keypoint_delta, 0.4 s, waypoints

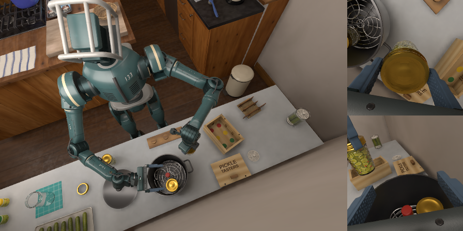R -125 883 68, 96 25 10, 10 0 -99, 100. L 23 839 214, 1 100 1, 65 -1 76, 72. Base. Camera 1130, -6 90 42, 100 7 0

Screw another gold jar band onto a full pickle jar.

R500499500500501501500501501 L448485415459501506538499491
